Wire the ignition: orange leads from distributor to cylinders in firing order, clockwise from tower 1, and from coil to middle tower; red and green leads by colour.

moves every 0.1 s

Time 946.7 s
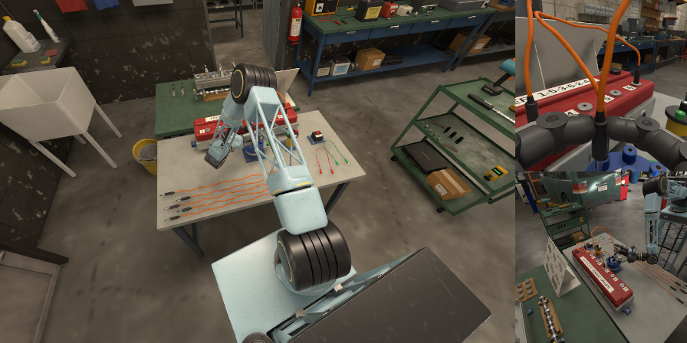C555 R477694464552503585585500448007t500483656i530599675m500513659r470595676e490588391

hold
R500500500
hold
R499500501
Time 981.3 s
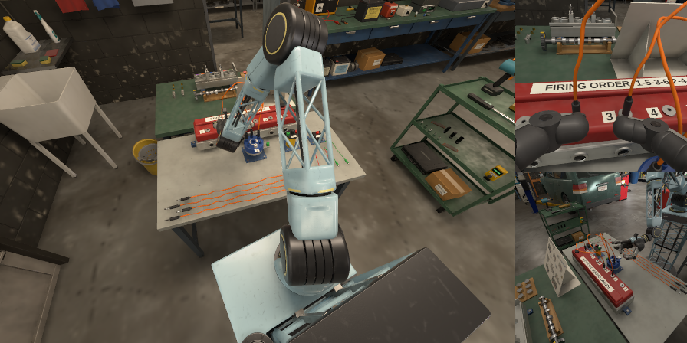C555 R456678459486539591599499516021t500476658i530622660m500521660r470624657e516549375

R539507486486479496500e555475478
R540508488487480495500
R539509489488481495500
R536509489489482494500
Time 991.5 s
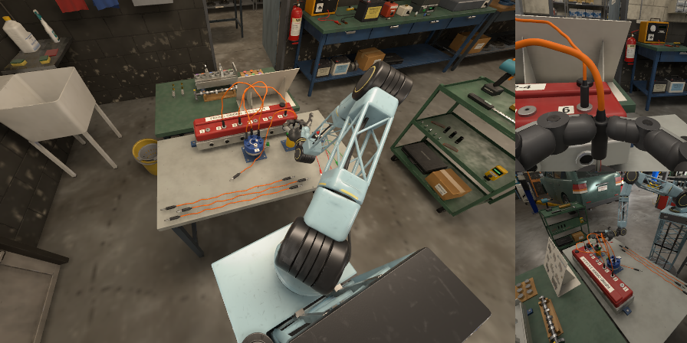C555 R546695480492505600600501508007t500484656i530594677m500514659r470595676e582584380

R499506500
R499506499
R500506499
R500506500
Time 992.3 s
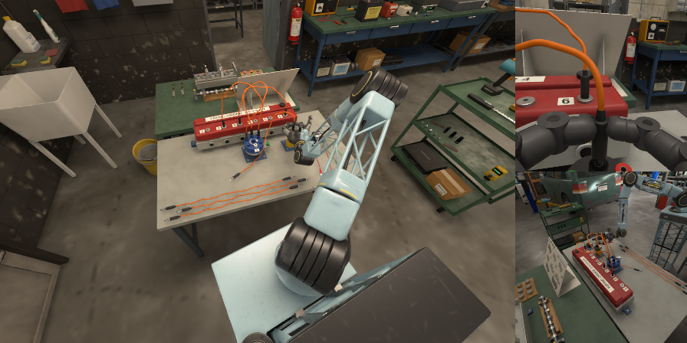C555 R546699480492505600600501508007t500484656i530594677m500514659r470595676e582588382

R500508499
R500509499
R500511500
R500511500
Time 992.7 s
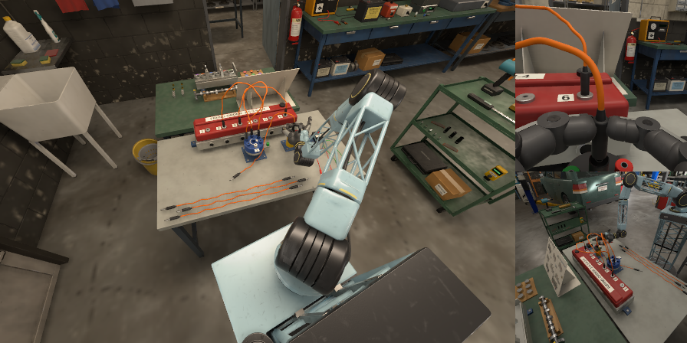C555 R546701480492505600600501508007t500484656i530594677m500514659r470595676e582590383

R500510499
R500509499
R500509500
hold
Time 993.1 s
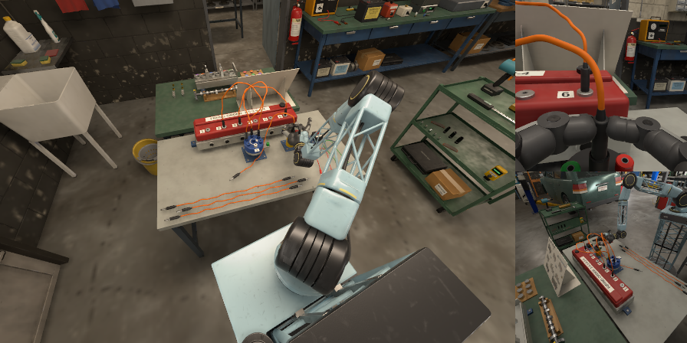C555 R546703480492504600600501508007t500484656i530594677m500514659r470595676e583592384

hold
R500504500t500508496m500483491
R500500499t500500501m500499500
R500499496t500499500m500499500
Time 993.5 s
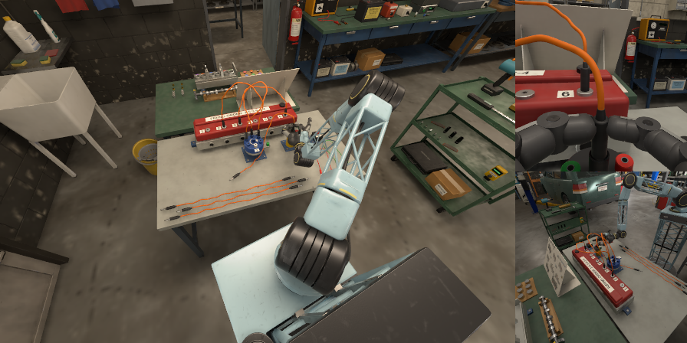C555 R546703480492505600600501508009t500483657i530594677m500515660r470595676e583591383

R500498492m500500499
R501495484t500499499
R502489477500500500500m500500499
R504473474t500495500i500510495m500506500r500510495
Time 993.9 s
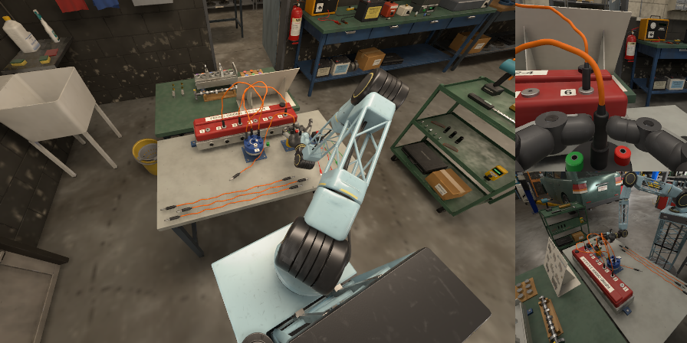C555 R546701474492505600600501508010t500482656i530594677m500515660r470595676e584588381

R503458473t500496501i500517491r500519490
R498448472497502500500t500496501i500517490r500523486e514448466
R490449470492504499500t500498501i500516489r500515490e520448458
R481463472487507499500i500514489r500509493e503448466
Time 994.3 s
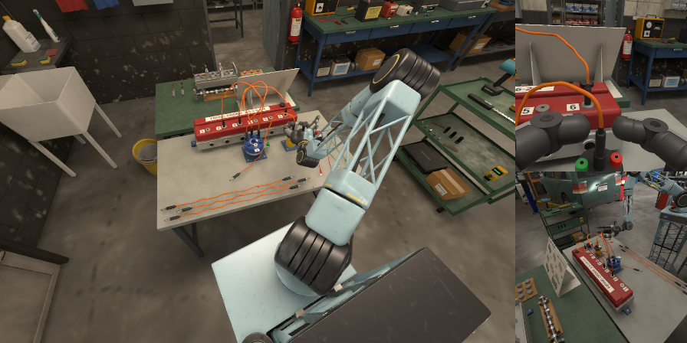C555 R546683463495510599600501505020t500478657i530613666m500521660r470617664e589570369

R473479474483509499500t500499501i500511491r500507494e476449480
R465492477480510499500
R464498478479510500500i500503497r500503497
R463504477480511500500i500502499r500502498
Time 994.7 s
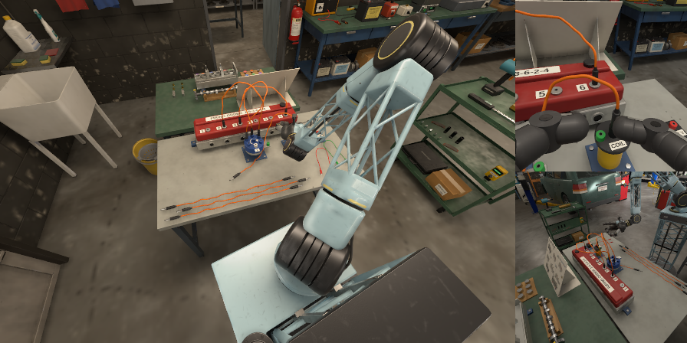C555 R535678453508534594600499492021t500477658i530623658m500521660r470623659e576551363

R461508478480511501500r500503498
R458511479480511502500r500504496
R458512479480511503500r500502498
R456514479480511503500e457487503
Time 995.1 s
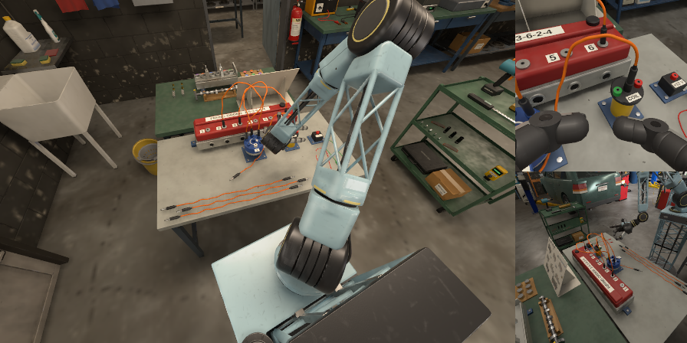C555 R519682443519557580598498478021t500477658i530625657m500521660r470625657e557542364

R455516480480511503500e461492505
R455518480479511504500e466498508
R454520480480511506500e480509514
R451523479479512507500e492521522
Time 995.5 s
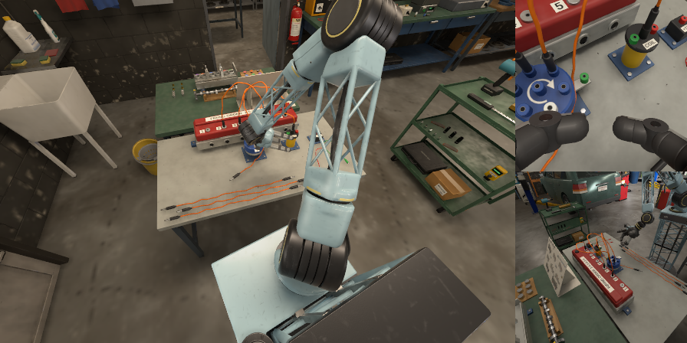C555 R502689435526577559593496465021t500477658i530624657m500521660r470625657e545541367

R449527477477513508500e495529527
R445530476475514510500e493535531
R443535475474516512500e496543534
R446539477474517514500
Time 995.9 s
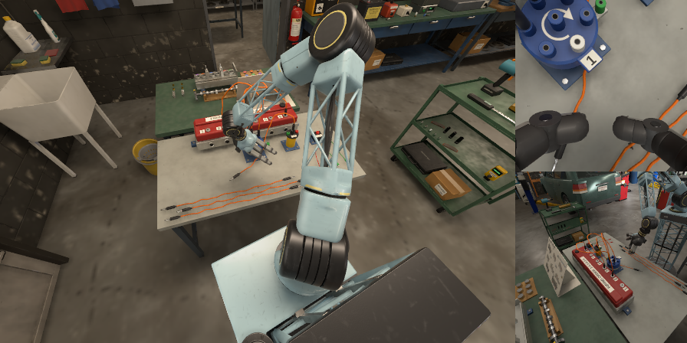C555 R482701424524594526586493449021t500477658i530624657m500521660r470625657e542554378

R452543480475517515500e497548531
R463544485479515514500e495543526
R472544489484512512500e500543523
R484541494489508509500e506541519
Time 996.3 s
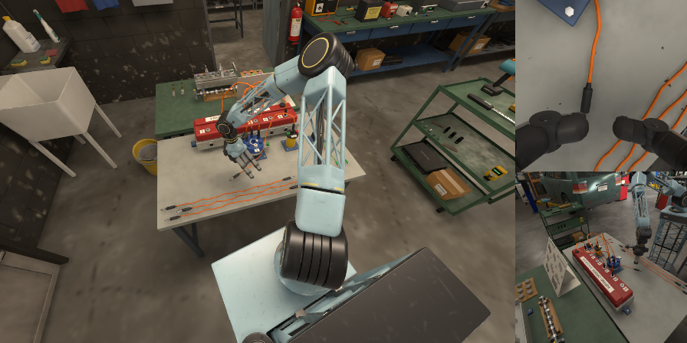C555 R466718416509599495575490435021t500477658i530624657m500521660r470625657e540572389

R493535498e503532514
R498524500
hold
hold
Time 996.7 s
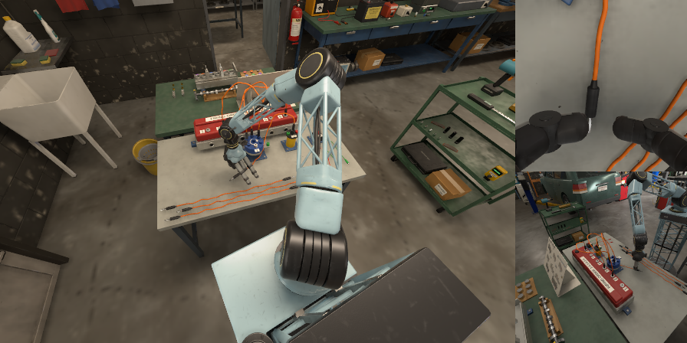C555 R464729415504599489573490433021t500477658i530624657m500521660r470625657e541581393

hold
hold
R500509502500502500500
R500517503500504500500
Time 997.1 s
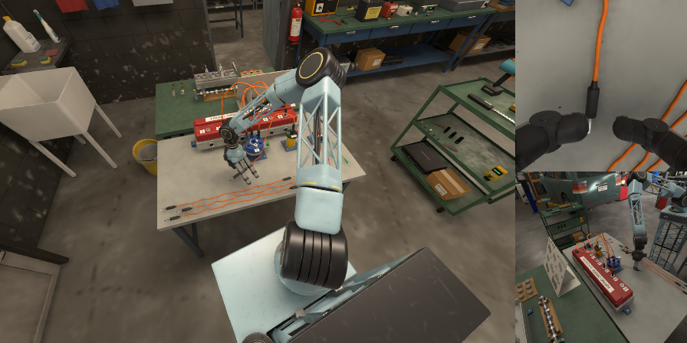C555 R463729416504599490573490432021t500477658i530624657m500521660r470625657e540582394

R500523504500506500500
R500522504500505500500
R501521502500503500500
R501520501
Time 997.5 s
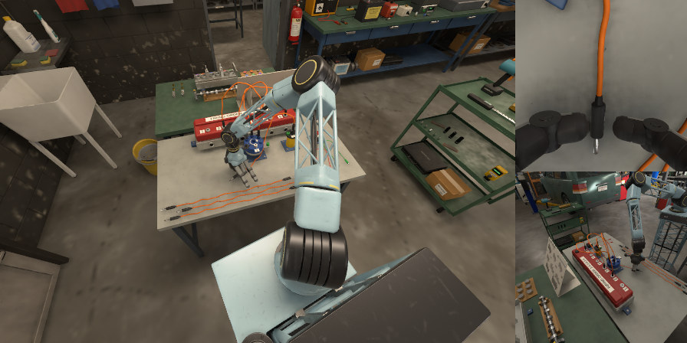C555 R463738417503599489568489428021t500477658i530624657m500521660r470625657e538588396

R500517500
R500514500
R500510500
R500506500
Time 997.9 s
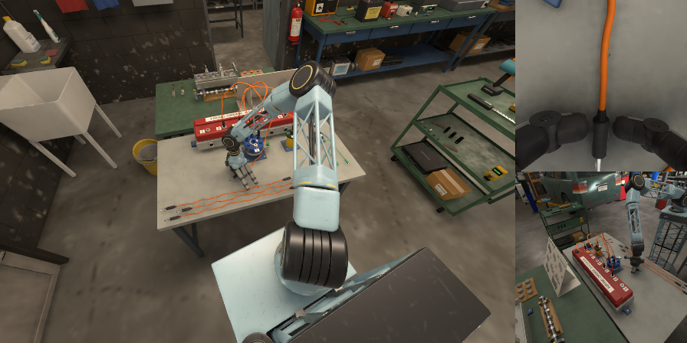C555 R463744417503599489568490427020t500477657i530624657m500521660r470625657e537592397

R500503499
R501503499
Rt500499502
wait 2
Rt500502502m500497500
Rt500503501m500495500
